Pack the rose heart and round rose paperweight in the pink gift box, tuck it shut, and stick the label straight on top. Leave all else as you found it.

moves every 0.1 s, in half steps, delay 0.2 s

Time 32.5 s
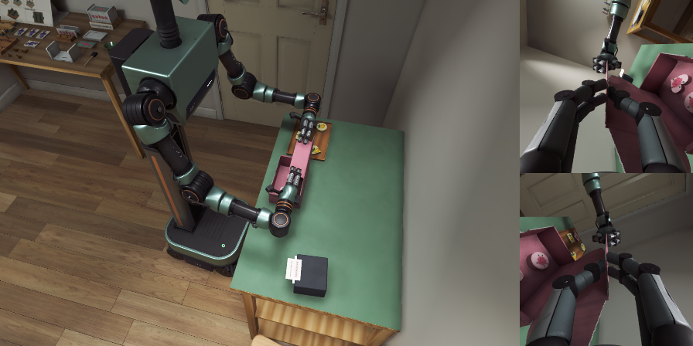C553 R524762450527500596536407490000t500493645i512507646m488507646e436750425 L535762488473500404465593510000t500508645i512494646m488495646e475754567

L499496502501500506500
hold
Rt500511495i500491496m500491496 Lt500489495i500510496m500510496
R497498498t500505498i500496499m500496499 Lt500495498i500504498m500504498
Rt500499500i500501500m500501500 L498498503t500501500i500499500m500499500
R496498492t500498500i500502500m500502500 L499498509t500502500i500498500m500498500
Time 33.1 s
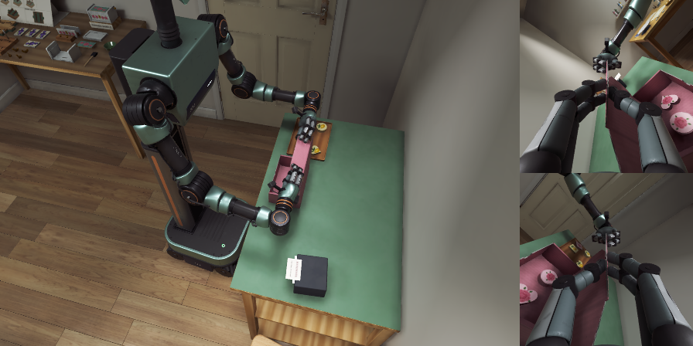C553 R524760450527500596553416486000t500493645i512507646m488507646e436751426 L535760488473500404447584515000t500508645i512494647m488495646e475754568

R495498487t500497500i500503500m500503500 L501498516t500503500i500497500m500497500
R489498463498502503500t500497500i500504500m500504500 L508498537503500502500t500503500i500496500m500496500
R483498441497502508500t500489500i500510500m500511500 L515500559507498505500t500510500i500489500m500489500
R488502440486510527500m500509500 L520502558526490516500i500489500m500489500
R499504460475518549500i500507500 L520504538545482529500
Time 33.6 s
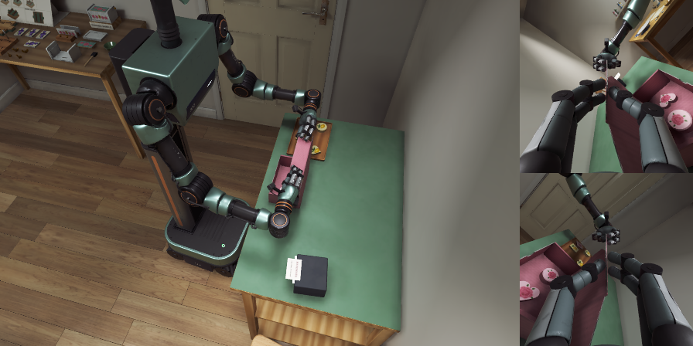C553 R523760447527501596553416486004t500489646i512510647m488510646e435750423 L536760492473501404447583515004t500512645i512491647m488491646e475753571

R506506475468524563500m500503501 L518504523558476539500
R508506481467526567500 L517506514562474541500
R511506481467526567500m500501500 L521506512562474541500
R514506480467526567500 L524508512563474542500
R515508482467526567500 L522508511563474542500
